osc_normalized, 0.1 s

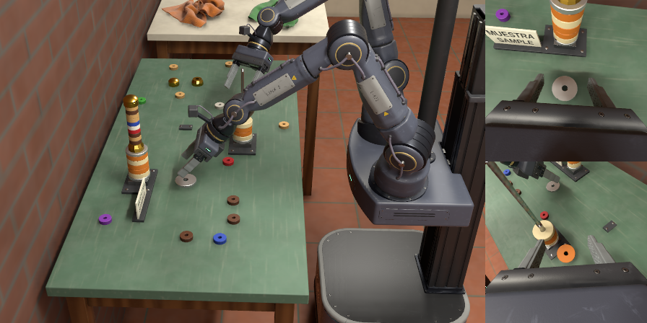R 512 -82 906, 39 61 -69, 82 -57 -5, 75. L 644 200 821, 66 0 -75, 0 -100 0, 77. Base. Camera 429 1582 1760, 4 -83 -56, -100 -4 0

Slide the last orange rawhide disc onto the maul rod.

[-0.004, 0.009, -0.070, 0.016, -0.004, 0.103, -0.36, 0.000, 0.000, 0.000, 0.000, 0.000, 0.000, -0.40, 0.000, 0.000, 0.000]
